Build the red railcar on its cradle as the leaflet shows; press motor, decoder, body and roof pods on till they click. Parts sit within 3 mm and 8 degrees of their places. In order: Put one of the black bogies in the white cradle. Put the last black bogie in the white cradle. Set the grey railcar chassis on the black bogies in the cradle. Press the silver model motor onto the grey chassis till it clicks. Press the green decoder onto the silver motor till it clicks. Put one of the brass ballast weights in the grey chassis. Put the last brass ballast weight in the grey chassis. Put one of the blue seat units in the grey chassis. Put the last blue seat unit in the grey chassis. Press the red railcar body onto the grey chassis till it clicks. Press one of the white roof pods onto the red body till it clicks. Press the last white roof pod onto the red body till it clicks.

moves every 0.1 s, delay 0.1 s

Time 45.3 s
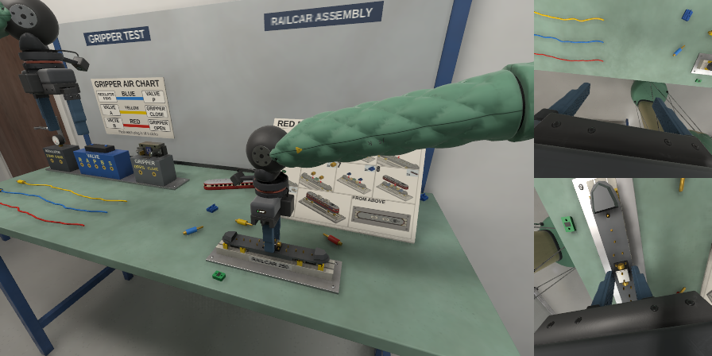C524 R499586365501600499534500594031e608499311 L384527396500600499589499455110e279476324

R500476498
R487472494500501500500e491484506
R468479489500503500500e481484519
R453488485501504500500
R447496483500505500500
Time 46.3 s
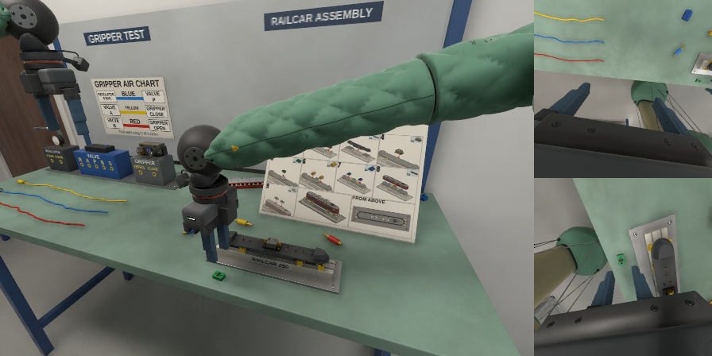C524 R470584355500600499543500590031e590495328 L384527396500600499589499455110e280475325

hold
hold
hold
hold
hold
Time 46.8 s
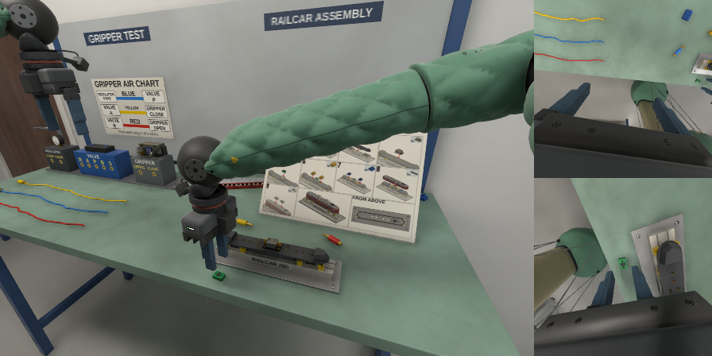C524 R470588355500600500543500590031e588497330 L383527396500600499589499455110e279475324

R500507499
R500515499500501500500
R500519499
R500518499501501500500
R500515498
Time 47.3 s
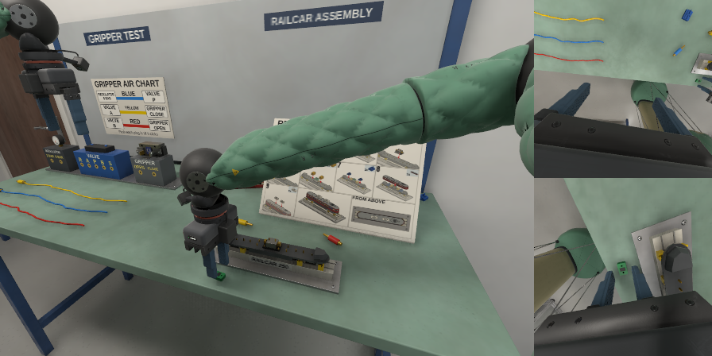C524 R470594355500600499544501590031e588500331 L384527396500600499589499455110e279475325

R500510498
R500504499
hold
hold
R500499499500500500477
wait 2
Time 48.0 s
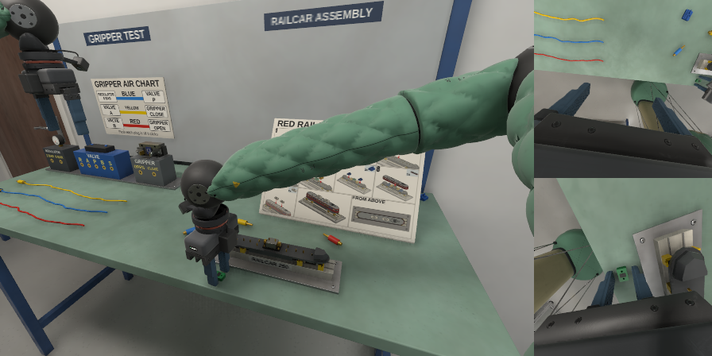C524 R470598355500600500545500590031e587504332 L384527396500600499589499455110e279475324

hold
hold
hold
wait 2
R501489498
R501479498
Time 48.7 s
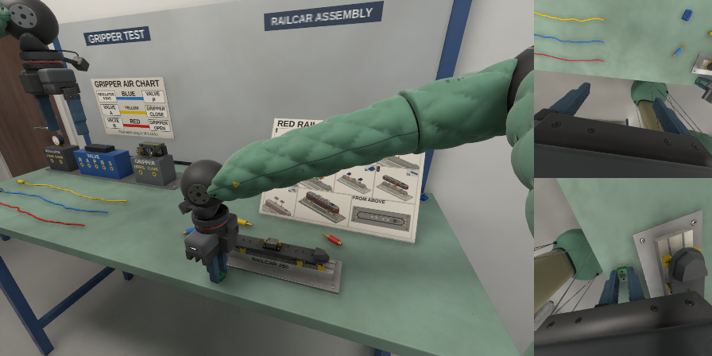C524 R470598355500600500545500590015e587504332 L384527396500600499589499455110e279475325

R500473499e499484497
R500475499
R500483499
hold
hold
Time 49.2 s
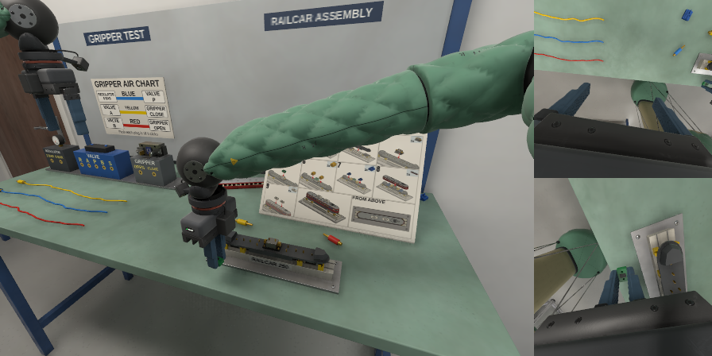C524 R470588355500600500545500590015e588497330 L383527396500600500589499455110e279475324

hold
hold
hold
R502488499500499500500
R506476500500498500500
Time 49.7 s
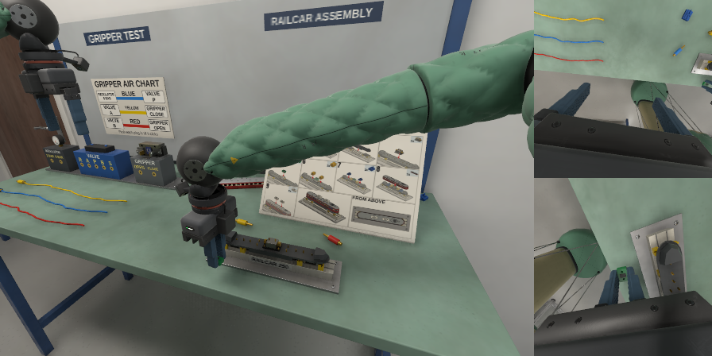C524 R470588355500600500544500590015e588497330 L384527396500600499589499455110e279475324

R516468504500497500500
R528468507500497500500
R540478511500496500500
R547489513500496500500e528500471
R548498514500496500500e527505472
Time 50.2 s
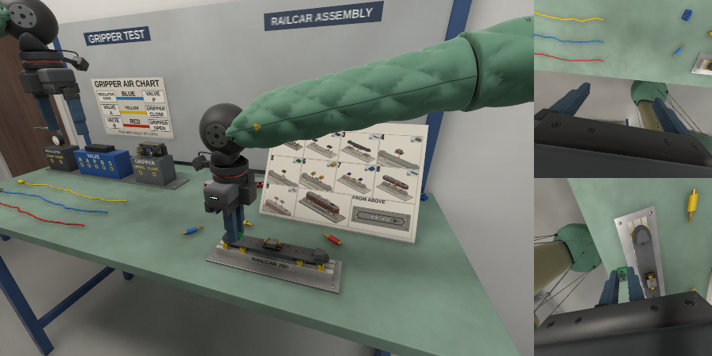C524 R483575359500600500539500592015e597491320 L384527396500600500589499455110e279475325

R542503512500496500500e522508477
R530510508
R516513504
R506510500501499499500
hold
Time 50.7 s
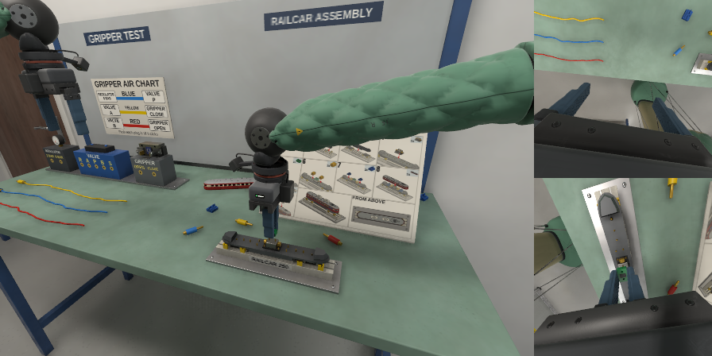C524 R498579365500600500535501594015e608495310 L384527396500600499589499455110e279476324

hold
hold
R501502499
R501504499500499500500
R500505499
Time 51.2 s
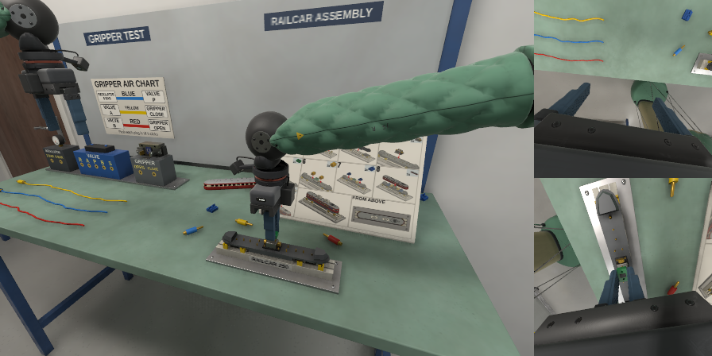C524 R499580365500600500534500594015e608495310 L384527396500600499589499455110e279476324

R500504499500499500500
R500503499
R501502498
R501503498
R500503498
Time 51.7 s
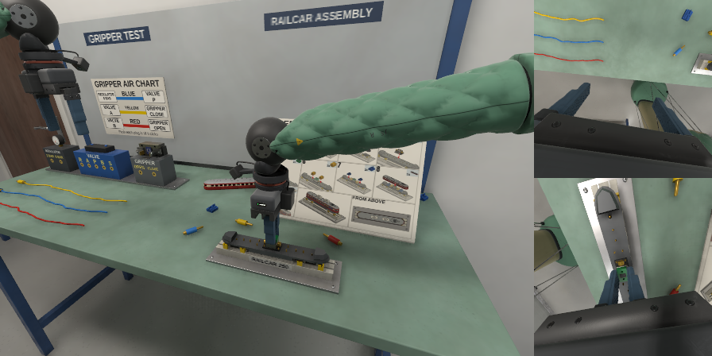C524 R499583365500600500533500594015e608497310 L384527396500600499589499455110e279476324

R500503499
R500503499
hold
hold
R500502499
R500500499
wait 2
R500499498500500500509
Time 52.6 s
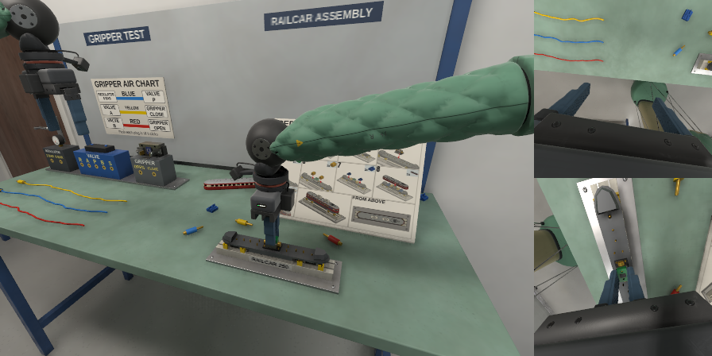C524 R499583365500600500533500594015e608498311 L384527396500600499589499455110e279476325

R500498498
hold
R501497499500500500509
R501496499
hold
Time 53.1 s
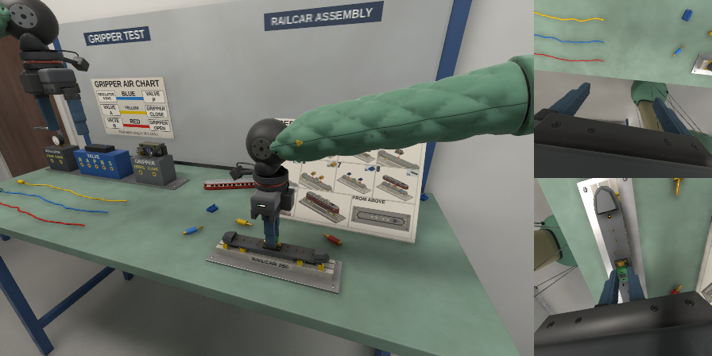C524 R499583365500600500533500594016e608498310 L384527396500600499589499455110e279476324

hold
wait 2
R500499499500500501514
R500500498500500501511
R500499498501500500500
hold
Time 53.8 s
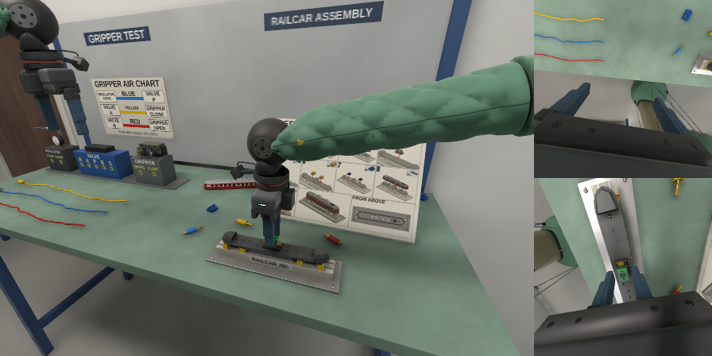C524 R499583365500600500533500594028e609498310 L384527396500600499589499455110e279476324

R500497499
R501487499499498500500
R501474499499496500500e497486499
R501460499500492500500
R500450498501488500500
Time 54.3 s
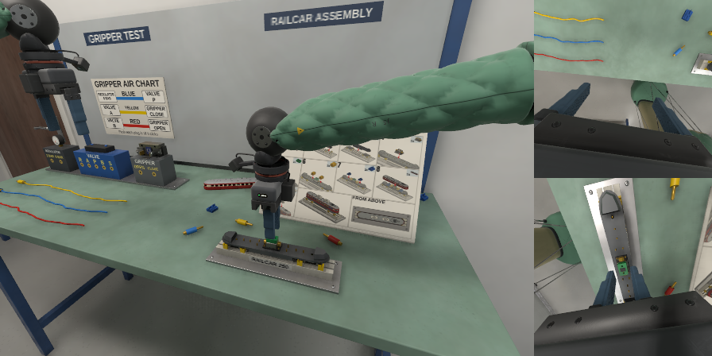C524 R499576365500600500529500596027e609495309 L384527396500600499589499455110e279476324

R500446498500486500500
R500442499500485500505e497476493
R501442499500485500500e496476493
R501444499500485500500e496479494
R501443502500484500497e494482497
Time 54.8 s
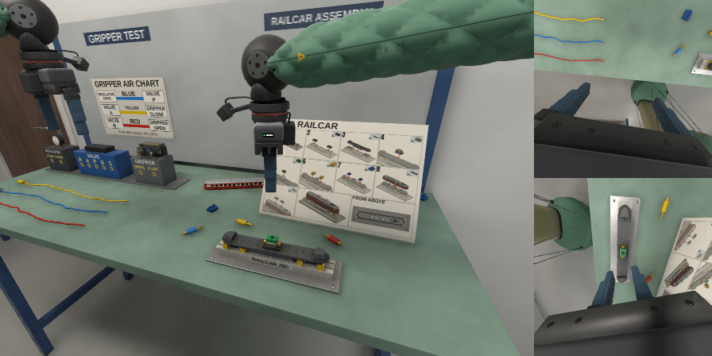C524 R499551365500600500506500600030e609482304 L384527396500600499589499455110e279475324

R502444507500484500500e492483500
R503450517500485500500e490488506
R505454528500485500500e487491512
R506463538500484500503e484497519
R507472545500484500500e482501524
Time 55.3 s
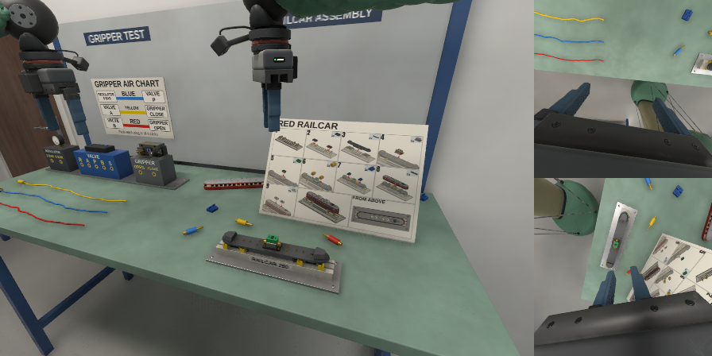C524 R500521374500600500475500597027e605473303 L384527396500600499589499455110e279475324

R508481550500485500500e480505528
R508487551500485500500e479507529
R509493553501485500500
R509496553501485499500
R509499553501485499500
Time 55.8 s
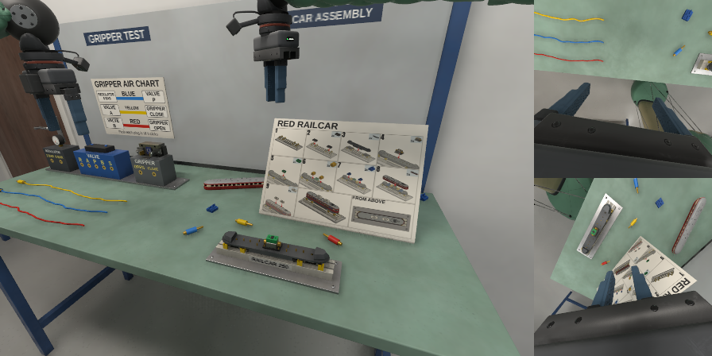C524 R503514402500600499450500586030e596474314 L384527396500600499589499455110e279475324

R508499554501484500500
R508499555501484500500e469510532
R508500554501485500500e466509532
R509500554501485499500e463509532
R509501554501485499500
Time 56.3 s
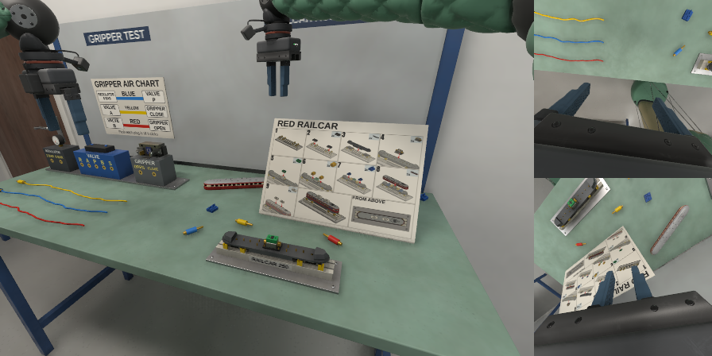C524 R506514431499600499427500569030e582479329 L384527396500600499589500455110e279475324

R509501554502485499500
R509503554502485500500
R508505550501485500500
R507507545501486499500
R506511534501489499500
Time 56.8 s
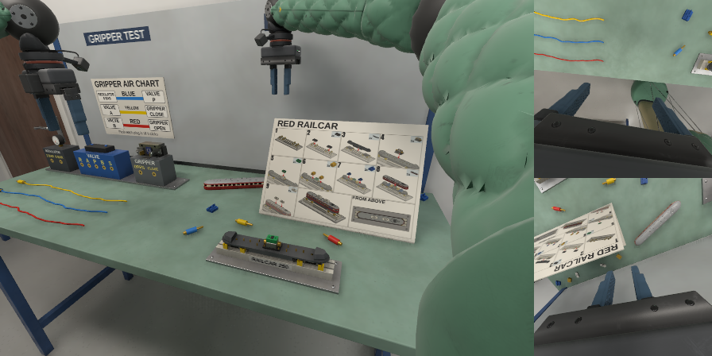C524 R509516459499600499411500546030e561484343 L384527396500600499589500455110e279475324

R504513522502492499500
R503509509
hold
hold
R500498498500500500500
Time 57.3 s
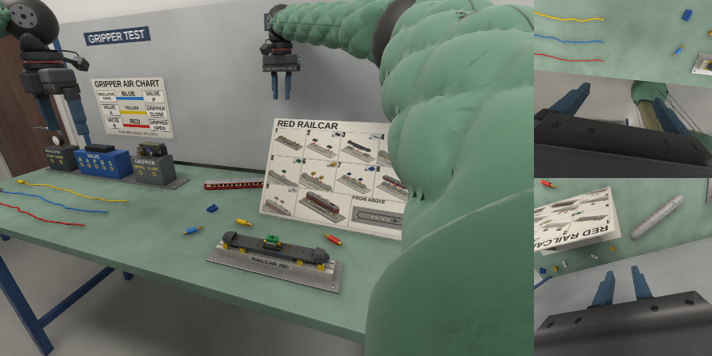C524 R510520468500600500407500538030e551487348 L384527396500600499589500455110e279475324

hold
hold
hold
hold
hold
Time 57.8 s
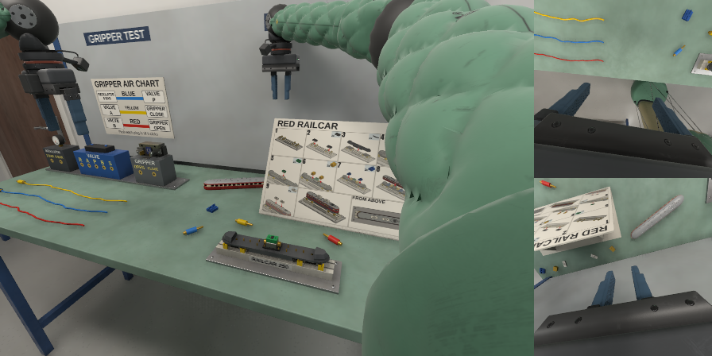C524 R510520468500600500407500538030e550487348 L383527396500600499589499455110e279475324

hold
R500498497
hold
hold
hold
R511499492500504501500
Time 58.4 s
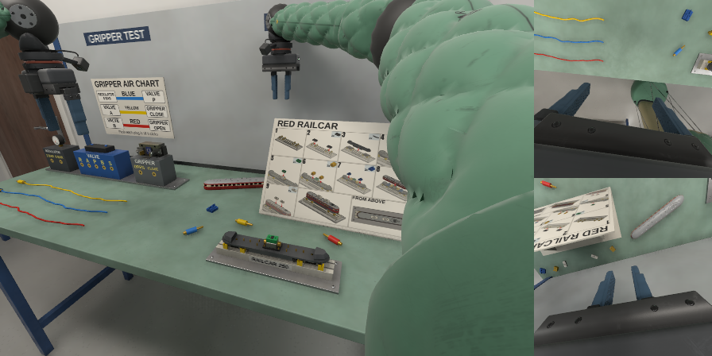C524 R510520468500600500407500538030e550487348 L384527396500600499589499455110e279475324

R523499485499508501500
R536498478498513502500
R541498475498516503505
R546499473497518503500
R547499472497518504500
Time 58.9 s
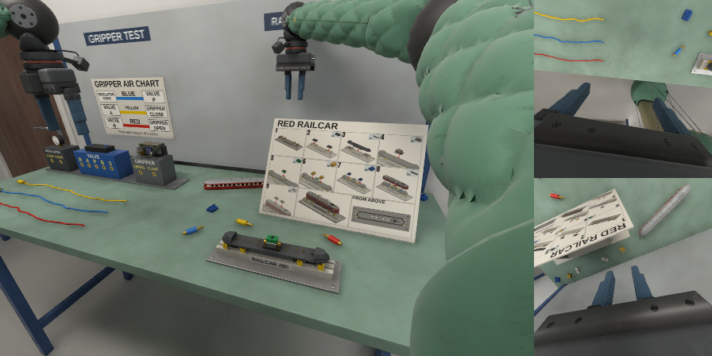C524 R523520461498600498415499553030e564488343 L384527396500600499589499455110e279475324

R546499473498518504500
R548499472498518504500e532505479
R547500472498518504500
R547499472498518503505
R546498473499518504500
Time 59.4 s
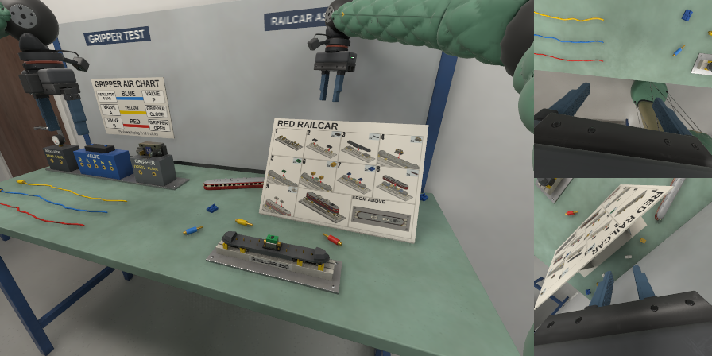C524 R548520448490599496437497577035e586489329 L384527396500600499589499455110e279476324

R547499473499518504500
R548499473499518504500
R547499473499518504500
R548499473500519504500e524505474
R548499473500519504500
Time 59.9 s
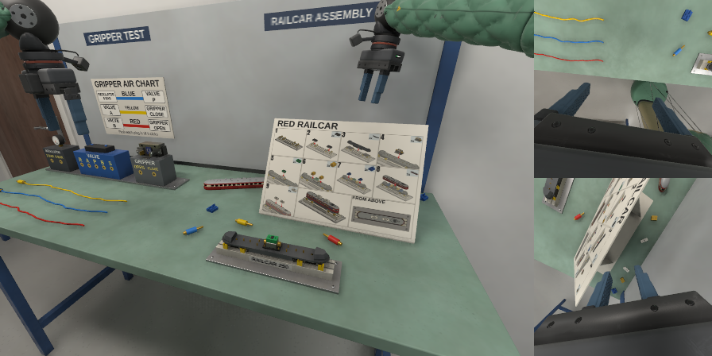C524 R573520436482598499465495594040e604492314 L384527396500600499589499455110e279476324

R546498473500518504500
R546499474501518504500
R546502476501518504500
R543506478501518504500
R538513482501518505500
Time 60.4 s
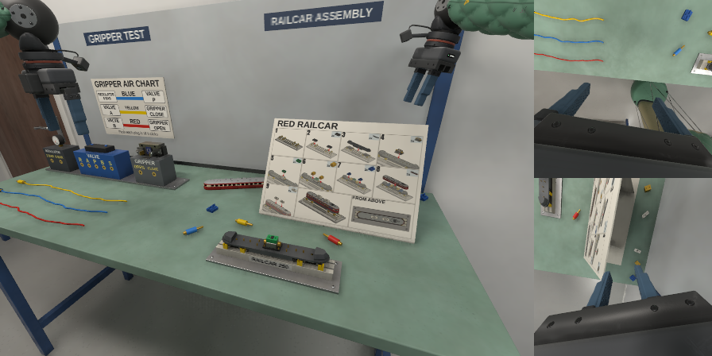C524 R597521424476597506499493600040e618495296 L384527396500600500589499455110e279476324

R533519486502518505500e513514481
R527527490502518505500
R521533493502517506500
R516542498503517506500
R512548503503517506500
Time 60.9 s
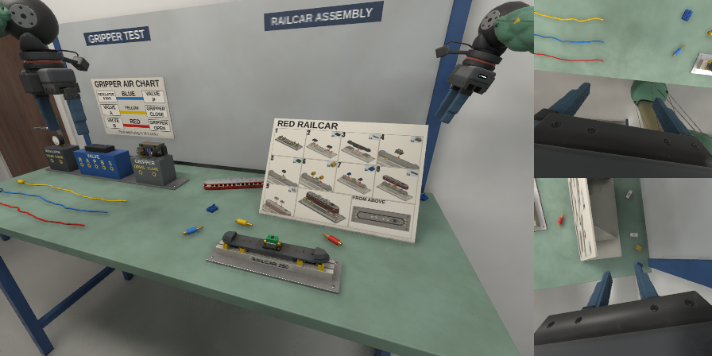C524 R614533419471594517531492595040e627503284 L384527396500600499589499455110e279476324

R506551507504517506500
R502550510504517506500e503526498
R498550513504517506500
R494546517505517506500
R490544521505517505500
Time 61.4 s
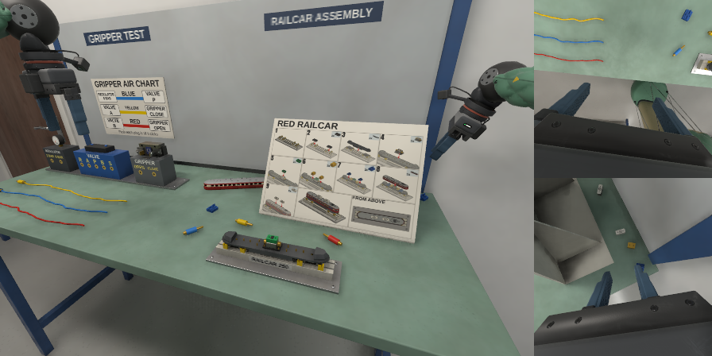C524 R616559424468589532559493580040e630516279 L384527396500600499589499455110e279476324

R487541523504517504500
R483539526504517504500
R483533525504515504500
R486525521503512503500
R489517516502509502500
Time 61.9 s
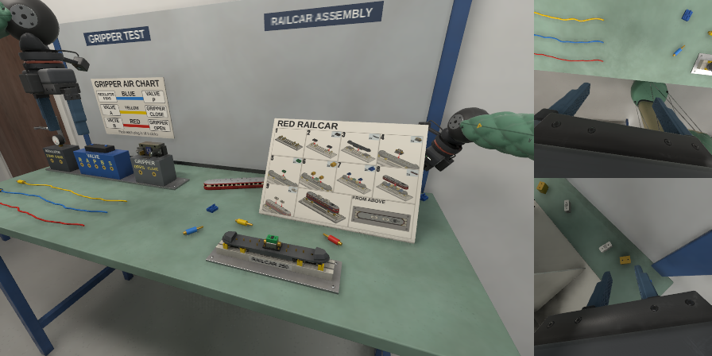C524 R609581436473584547581494558040e629527283 L384527396500600499589499455110e279476324

R494508508502505500500
R498502501501502500500
hold
hold
hold
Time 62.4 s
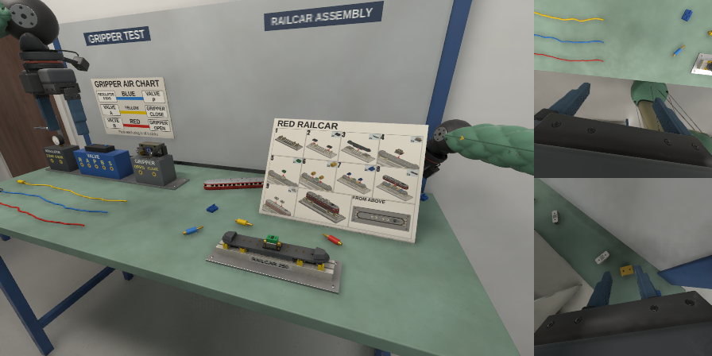C524 R606586440475583550586495551040e627529286 L384527396500600499589499455110e279476324

R500498499
R500498500
hold
hold
R500498499
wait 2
R500505503
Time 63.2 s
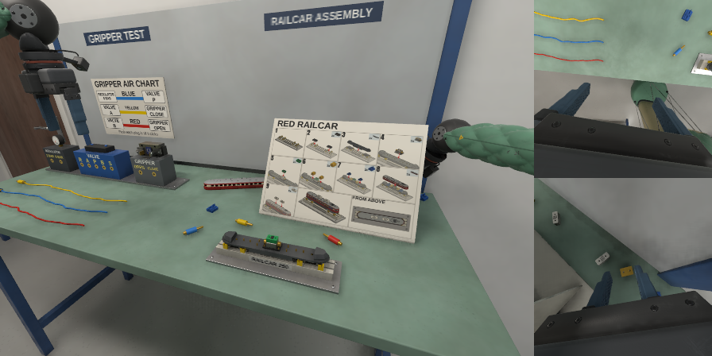C524 R605586441475583550586495551040e627529287 L384527396500600499589499455110e279476324

R500513508e491508518
R499519508e491510517
R500519504
R501517500
R500509499
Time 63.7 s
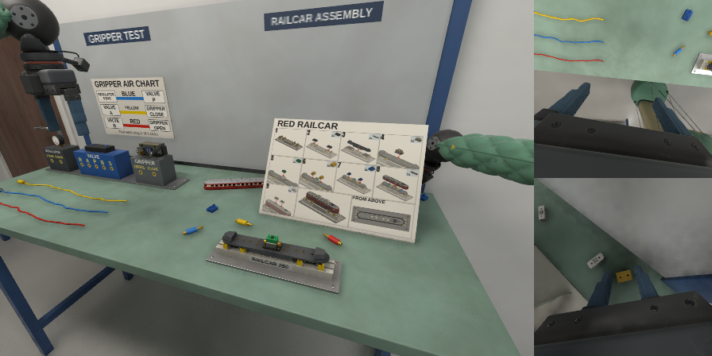C524 R605594444475583550586495551040e625532290 L384527396500600499589499455110e279476324

hold
hold
R500498499
R500499499500500500476
hold
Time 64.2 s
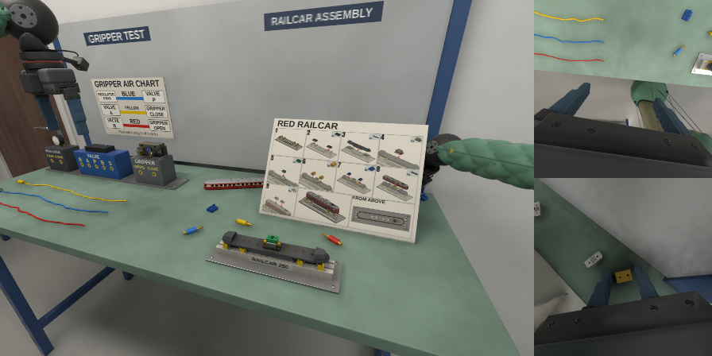C524 R605596444475583550586495551040e625533290 L384527396500600499589499455110e279476324

hold
hold
hold
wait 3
R500489497
R501479495
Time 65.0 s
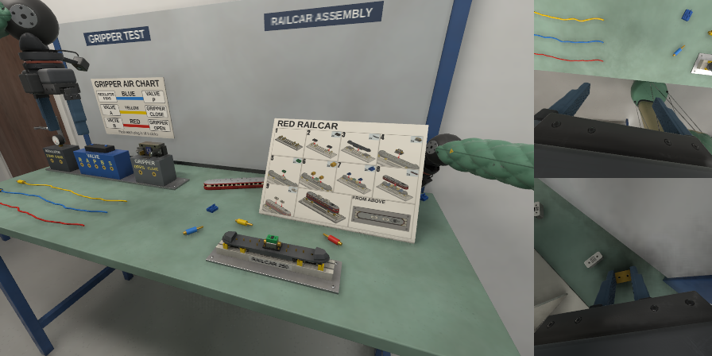C524 R605596444475583550586495551025e625533290 L384527396500600499589499455110e279476324

R501472492
R500473489
R501482491
R500493496500499500500
R500499499
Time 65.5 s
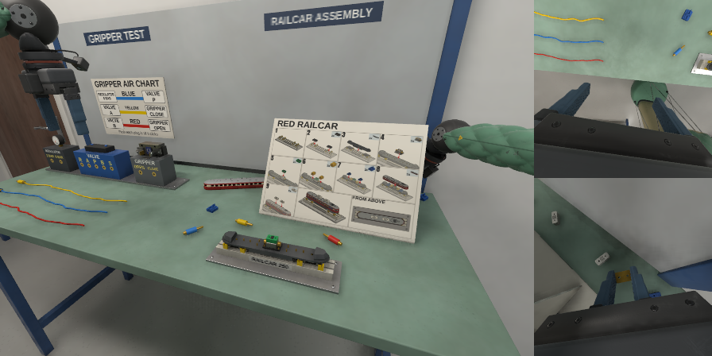C524 R605586441475583550586494551025e627529287 L384527396500600499589499455110e279476324

hold
hold
hold
hold
R501498497
